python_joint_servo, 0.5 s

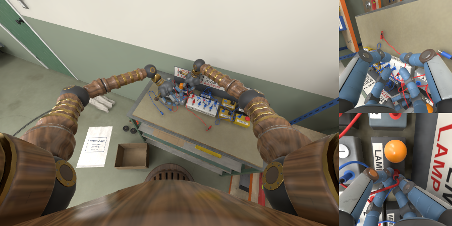R joints 29 59 -83 62 60 -70 100, 848 -171 83, 16 12 -98, 38 -92 -5, 4, tips 0 -18 182, 4 10 181, -12 5 181, -10 -8 177. L joints 34 65 -97 86 109 -65 -31, 611 -58 195, -33 -63 -71, -39 77 -50, 34, tips 0 27 179, 27 0 179, 0 -27 179, -26 0 179. Torso joints 572. Base. Head 0 60. Camera 103 0 919, 50 0 -87, 0 -100 0
right.servo_j([0.510, 1.034, -1.446, 1.073, 1.053, -1.214, 1.753])
right.gripper.move(0.004)
right.move_thumb(0.000, -0.018, 0.182)
right.move_index(0.004, 0.010, 0.181)
right.move_middle(-0.012, 0.005, 0.181)
right.move_ring(-0.010, -0.008, 0.177)
left.servo_j([0.592, 1.131, -1.696, 1.497, 1.901, -1.128, -0.541])
left.gripper.move(0.034)
left.move_thumb(0.000, 0.027, 0.179)
left.move_index(0.027, 0.000, 0.179)
left.move_middle(0.000, -0.027, 0.179)
left.move_ring(-0.026, 0.000, 0.179)
torso.move(0.572)
base.move(0.000, 0.000, 0.000)
head.move(-0.001, 1.047)

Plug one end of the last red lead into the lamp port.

right.servo_j([0.517, 1.033, -1.446, 1.096, 1.045, -1.222, 1.764])
right.gripper.move(0.000)
right.move_thumb(0.000, 0.022, 0.153)
right.move_index(-0.044, 0.000, 0.138)
right.move_middle(0.000, -0.042, 0.137)
right.move_ring(0.030, 0.000, 0.141)
left.servo_j([0.597, 1.131, -1.698, 1.505, 1.899, -1.127, -0.537])
left.gripper.move(0.035)
left.move_thumb(0.000, 0.027, 0.178)
head.move(0.001, 1.048)
